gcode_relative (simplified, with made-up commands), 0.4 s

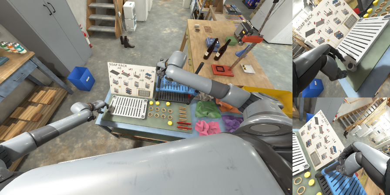R 581 -188 347, 1 -1 -100, 98 21 1, 15, tips 16 29 123, 25 61 124, 6 61 125, -13 42 57. L 506 267 107, 0 1 -100, -78 62 0, 19, tips 16 -22 123, 26 -71 125, 6 -44 75, -13 -40 66. Base. Head -10 59. Camera 118 -12 856, 51 -9 -86, -17 -99 0

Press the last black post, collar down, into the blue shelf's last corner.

T1 G91 G1 X-0.1 Y-0.1 Z-4.8 A0.0 B0.0 C0.0 S2.9
T1 M100 (thumb) -5.1 -34.1 14.3
T1 M100 (index) 1.0 19.2 7.2
T1 M100 (middle) 0.0 18.5 8.5
T2 G91 G1 X-0.3 Y-0.2 Z-8.0 A0.0 B0.0 C0.0 S19.0
